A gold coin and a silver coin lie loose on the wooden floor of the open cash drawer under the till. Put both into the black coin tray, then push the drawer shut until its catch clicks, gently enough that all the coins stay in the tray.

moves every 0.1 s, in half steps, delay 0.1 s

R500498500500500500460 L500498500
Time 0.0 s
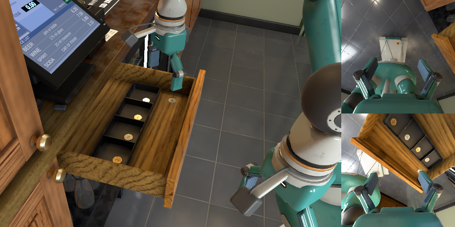C542 R508605402500600500449500586096e580540406 L548601309500600500449500586096e618543291

R503506505500504500460
R508516514500512500460
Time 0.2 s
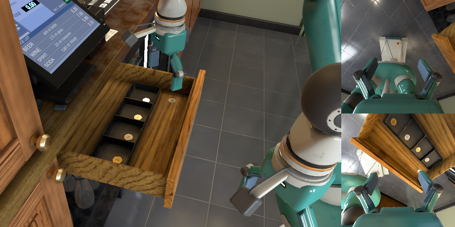C542 R508605402500600500450500586096e580540406 L548602309500600500449500586096e618543291

R513530525499520503500
R518542534499528503460
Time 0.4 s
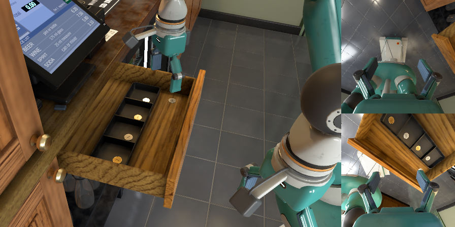C542 R509608404500600500455500589083e580540406 L548602309500600500449500586096e618543291

R521550539499532503460
R521554539501534502500
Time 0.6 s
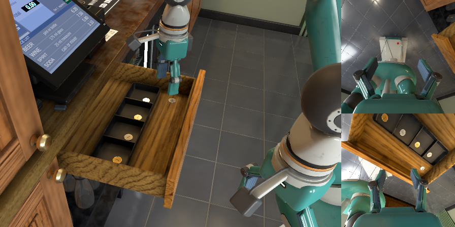C542 R511613408499600500465500594057e582539407 L548602309500600500449500586096e618543291

R520556537501534502500
R520556537499534503500
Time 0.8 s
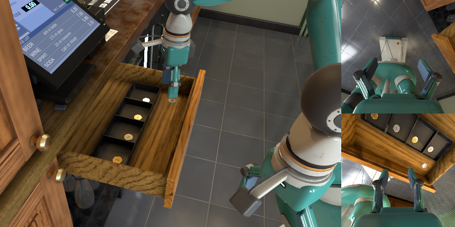C542 R513620412498600500477500597045e583539408 L548602309500600500449500586096e618543291

R520556537499534503500
R522558536501534502500
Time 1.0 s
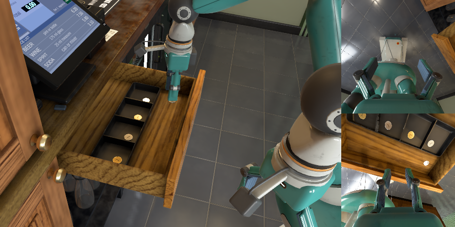C542 R516626416497600500490500600037e583540409 L548602309500600500449500586096e618543291

R520558533501534502500
R520558528501534502500
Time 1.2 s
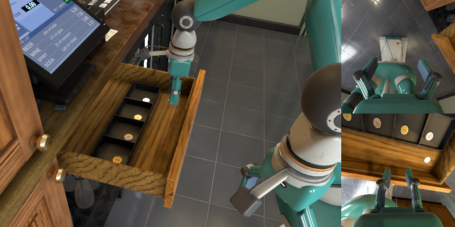C542 R518633420497600500503500600037e583540410 L548602309500600500449500586096e618543291

R516552521501528502500
R511542512501522502500
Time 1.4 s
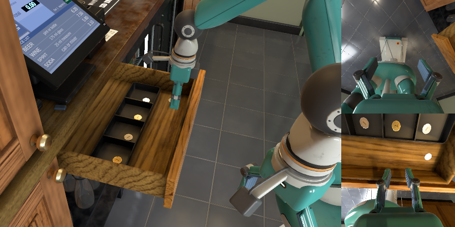C542 R520640423496600501516500599037e581541412 L548602309500600500449500586096e618543291

R508526507501514502500
R504508503501506502500
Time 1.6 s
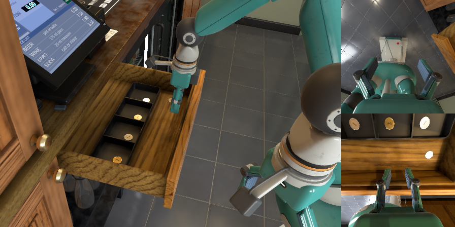C542 R521644424495600501523500597037e580542413 L548602309500600500449500586096e618543291

hold
hold
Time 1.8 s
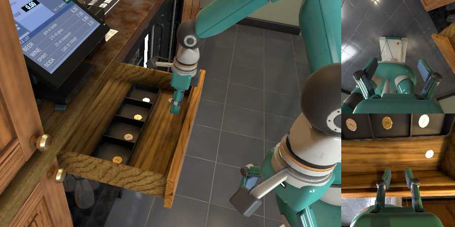C542 R521645424495600502524500597037e580542413 L548602309500600500449500586096e618543291

hold
hold
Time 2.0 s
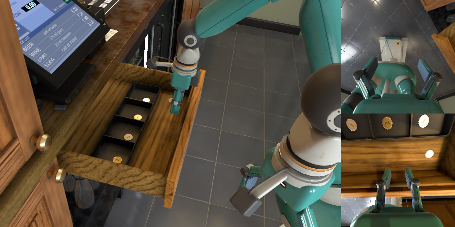C542 R521645424495600502524500597037e580542413 L548602309500600500449500586096e618543291

hold
R500496500
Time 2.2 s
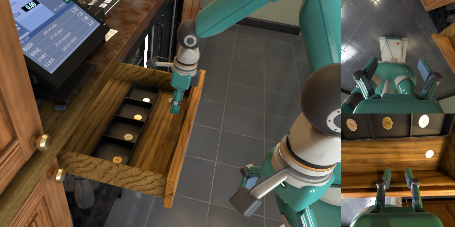C542 R521644424495600502524500597037e580542413 L548602309500600500449500586096e618543291

hold
hold
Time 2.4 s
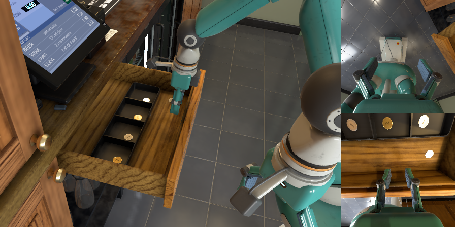C542 R521644424495600502524500597037e580542413 L548602309500600500449500586096e618543291

R503496501
R514496497
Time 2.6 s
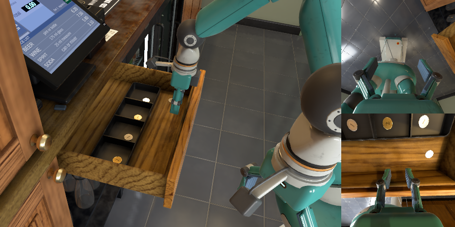C542 R521644424495600502524500597037e580542413 L548602309500600500449500586096e618543291

R526498493
R530498493
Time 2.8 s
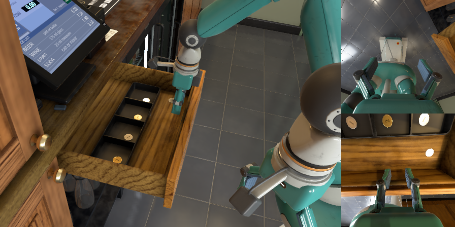C542 R523644424495600502524500597037e581542412 L548602309500600500449500586096e618543291

R532498492
R536498490
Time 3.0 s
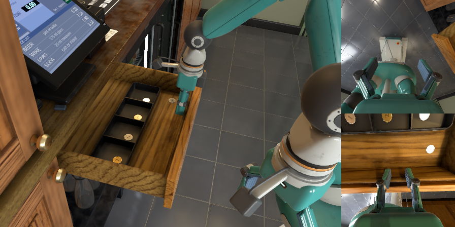C542 R525644423493600502524500597037e583541412 L548602309500600500449500586096e618543291

R548498488497500495500
R550496487
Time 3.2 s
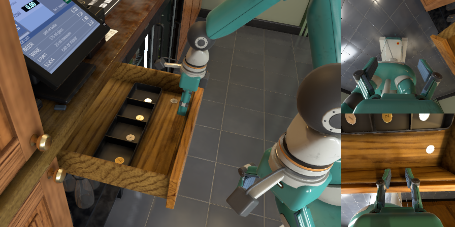C542 R527644423493600502524500597037e585540411 L547602309500600500449500586096e618543291

R544496488498500496500
R531496490 L504496500
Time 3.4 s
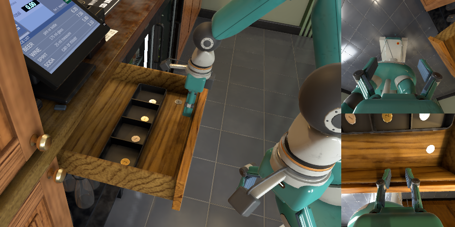C542 R531644422494600501524500597037e588539411 L548602309500600500449500586096e618543291

hold
hold
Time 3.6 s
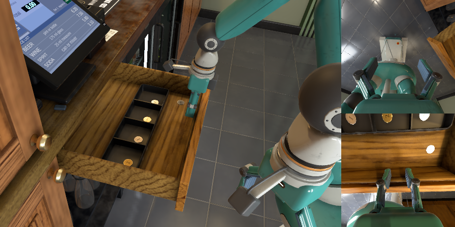C542 R532644421493600502524500597037e589538410 L548602309500600500449500586096e618543291

hold
R510496515499500498500
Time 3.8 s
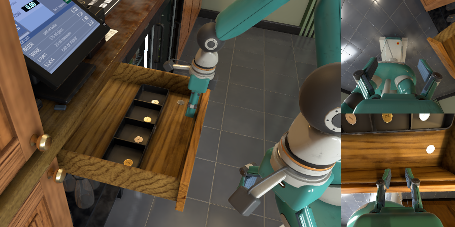C542 R532644421493600501524500597037e589538410 L548602309500600500449500586096e618543291

R505498536500500500500
R496504565501500502500
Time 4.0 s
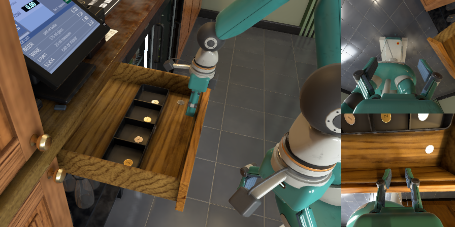C542 R532644423493600501524500597037e589538411 L548602308500600500449500586096e618543291

R482514582501500506500
R478524586502500508500
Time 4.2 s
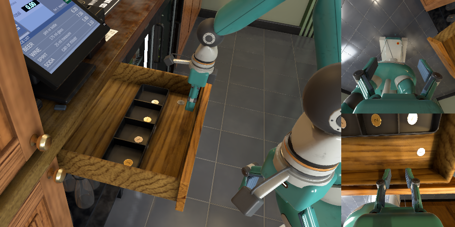C542 R532645431492600501524501597037e588539412 L548601309500600500449500586096e618543291

R481526583504500507500
R486522567
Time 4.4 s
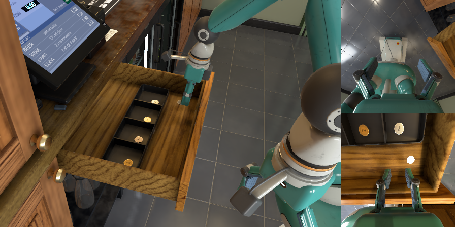C542 R529648440489599502524501597037e585541415 L548602309500600500449500586096e618543291

R489516547501500502500
R494508523
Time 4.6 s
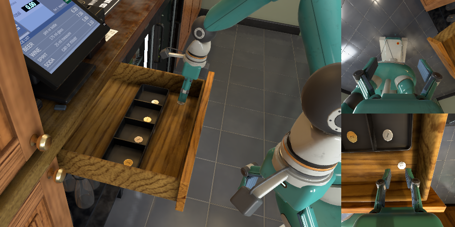C542 R528651447488599502524501597037e582544418 L548601309500600500449500586096e618543291

hold
R500498500
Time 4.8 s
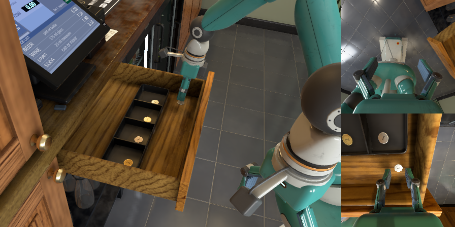C542 R527651449488599502524501597037e580545420 L548601309500600500449500586096e618543291

hold
R500500500
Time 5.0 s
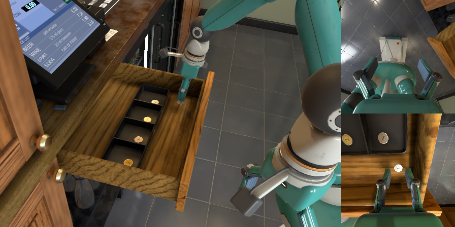C542 R527651449488599503524500597037e580545420 L548601309500600500449500586096e618543291

R496510500501500502500
R493522499
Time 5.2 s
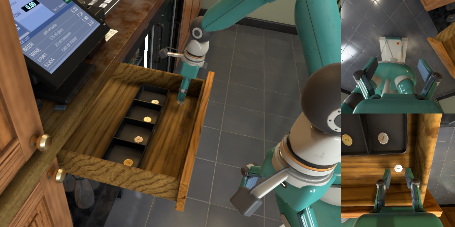C542 R527652449488599503524500597037e580545420 L548601309500600500449500586096e618543291

R493528499
R496528500
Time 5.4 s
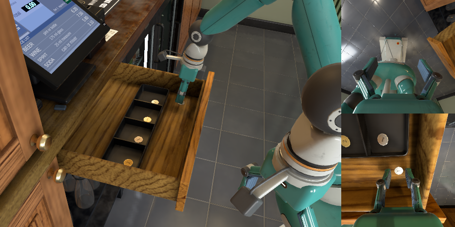C542 R526655449487599503524500597037e579547420 L548601309500600500449500586096e618543291

R498518501
R500508500
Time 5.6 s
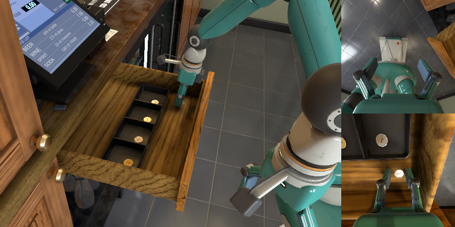C542 R526658449487599503524500597037e577548422 L548601309500600500449500586096e618543291

R502502499
hold
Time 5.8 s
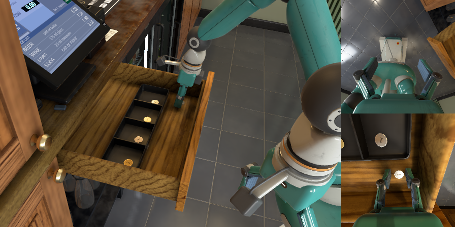C542 R526659449487599503524500597037e576549422 L548601309500600500449500586096e618543291

R500500500500502500500
R500500500500502500477
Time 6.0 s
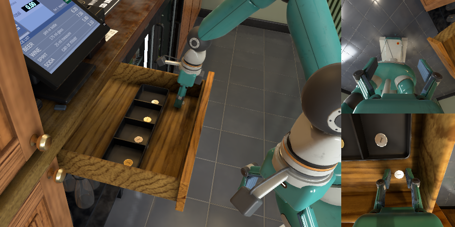C542 R526659449487599503524500597037e576549422 L548601309500600500449500586096e618543291

hold
hold
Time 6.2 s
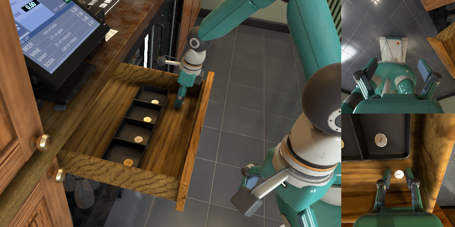C542 R526659449487599503525500597037e576549422 L548601309500600500449500586096e618543291

hold
hold
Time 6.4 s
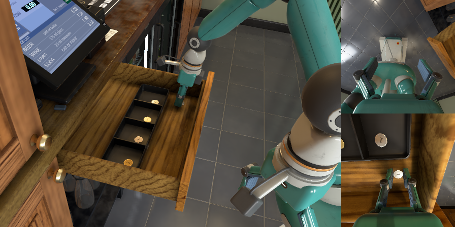C542 R526659448487599503525500597023e576549422 L548601309500600500449500586096e618543291

hold
hold
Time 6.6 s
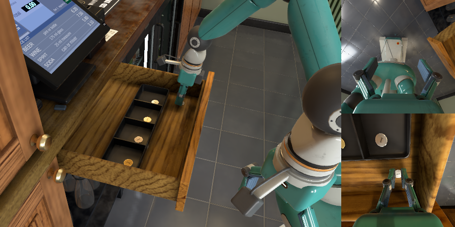C542 R526658448487599503525500597014e577549422 L548601309500600500449500586096e618543291

hold
hold
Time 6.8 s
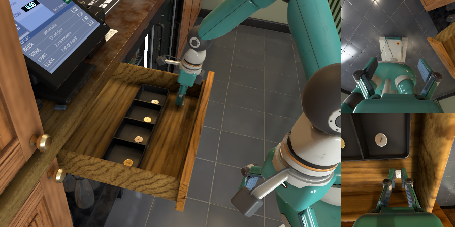C542 R526658448487599503525500597014e577549422 L548601309500600500449500586096e618543291

hold
hold
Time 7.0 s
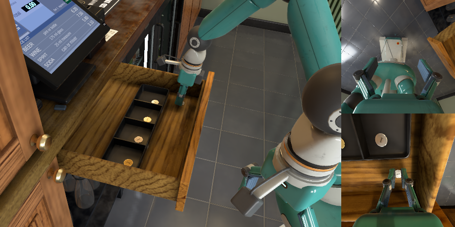C542 R526658448487599503525500597014e577549422 L548601309500600500449500586096e618543291

R498498501
R498492501500500500523
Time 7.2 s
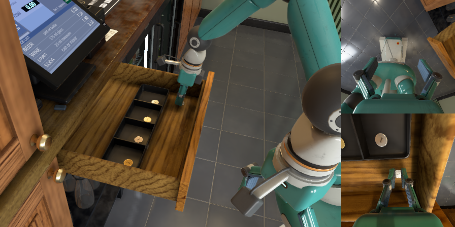C542 R526658448487599503525500597014e577549422 L548601309500600500449500586096e618543291

hold
R500494500
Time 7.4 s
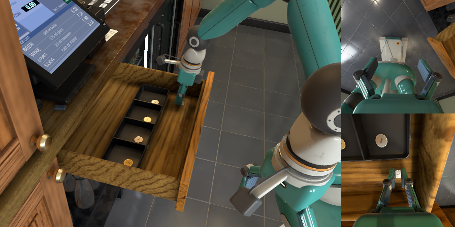C542 R525658449487599503525500597016e577548422 L548602309500600500449500586096e618543291

hold
hold
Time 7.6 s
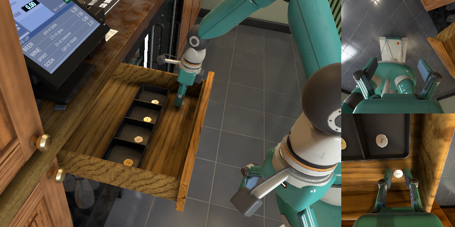C542 R525657448487599503525500597037e577548422 L548601309500600500449500586096e618543291

hold
hold
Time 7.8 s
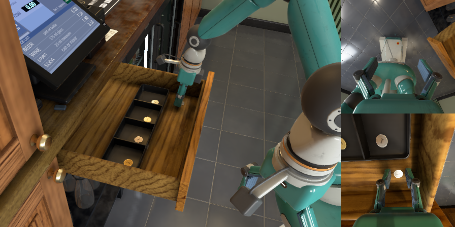C542 R525657448487599503525500597037e577548422 L548601309500600500449500586096e618543291

R500502500
R500506500
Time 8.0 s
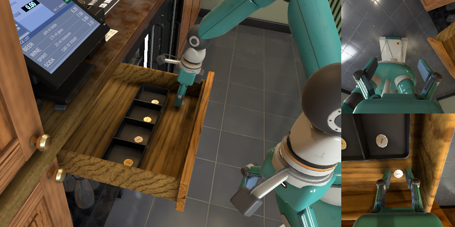C542 R525657448487599503525500597037e577548422 L548601309500600500449500586096e618543291

R500506500
R501506502
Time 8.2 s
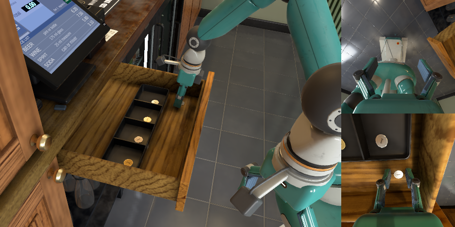C542 R525658448487599503525500597037e576549422 L548601309500600500449500586096e618543291

hold
hold
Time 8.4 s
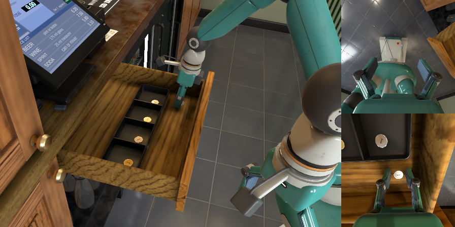C542 R525659448487599503525500597037e576549422 L548601309500600500449500586096e618543291

hold
R503502501500500500490
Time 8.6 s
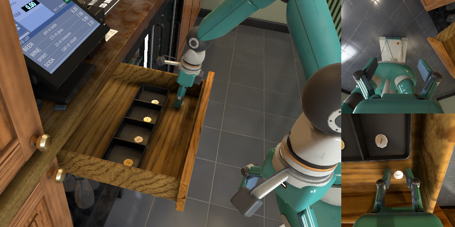C542 R525659448487599503525500597038e576549422 L548601309500600500449500586096e618543291

R503502501500500500490
R503502501500500500490
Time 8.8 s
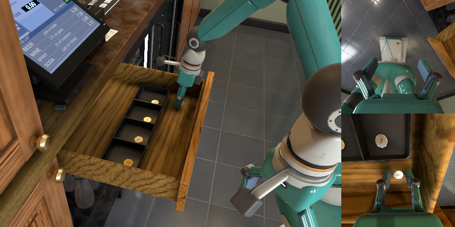C542 R525659448487599503525500597037e576549422 L548601309500600500449500586096e618543291

hold
R500504500500500500484
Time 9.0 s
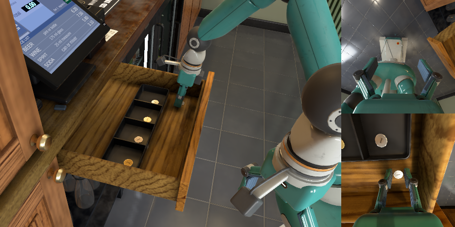C542 R526659448487599503525500597028e576549422 L548601309500600500449500586096e618543291

hold
hold
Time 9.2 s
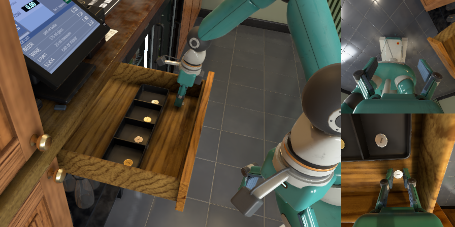C542 R526659448487599503525500597024e576549422 L548601309500600500449500586096e618543291

hold
hold
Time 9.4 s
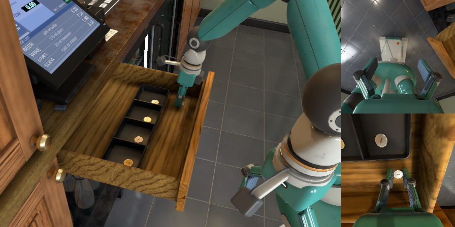C542 R526659448487599504525500597022e576549422 L548601309500600500449500586096e618543291

hold
R496486500
